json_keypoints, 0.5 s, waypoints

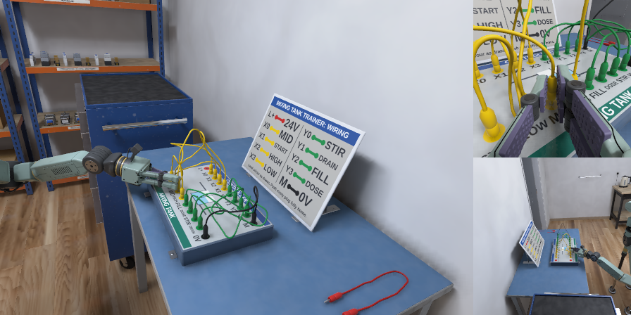R 697 -203 90, 58 -80 -15, -81 -58 1, 11. Base. Camera 235 -882 560, 67 61 -43, 70 -72 6
{"arm": {"points": [627.9, -106.5, 108.0, 709.5, -193.9, 89.7, 684.7, -211.8, 90.0]}, "base": [0.0, 0.0, 0.000]}

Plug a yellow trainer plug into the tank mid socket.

{"arm": {"points": [629.8, -108.4, 89.2, 706.6, -198.2, 66.3, 690.4, -209.9, 66.4]}, "base": [0.1, 0.0, 0.000]}
